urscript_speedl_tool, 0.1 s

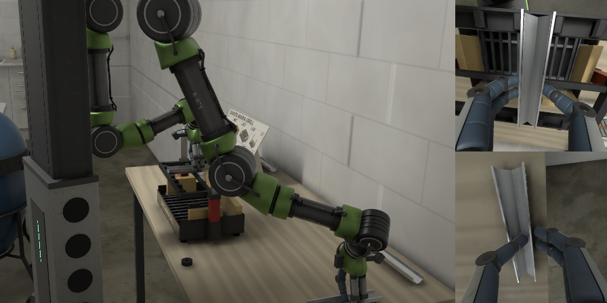R 318 699 1149, 0 100 0, 32 0 -95, 10, tips 0 -13 145, 12 13 146, -12 14 146. L -101 534 1743, 2 100 -7, -31 8 95, 31, tips 0 24 144, 12 -24 146, -12 -24 146. Base. Camera 728, 1 26 96, 100 -2 0

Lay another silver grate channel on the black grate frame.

speedl(in_tool([0.005, -0.002, 0.003, 0.00, 0.00, 0.00]), a=5) # right
rq_move(229) # right
set_thumb([0.000, 0.000, 0.000]) # right
set_index([0.000, 0.000, 0.000]) # right
set_middle([0.000, 0.000, 0.000]) # right
speedl(in_tool([0.000, 0.000, 0.000, 0.00, 0.00, 0.00]), a=5) # left
rq_move(222) # left
set_thumb([0.000, 0.000, 0.000]) # left
set_index([0.000, 0.000, 0.000]) # left
set_middle([0.000, 0.000, 0.000]) # left
set_base([0.000, 0.000, 0.00])
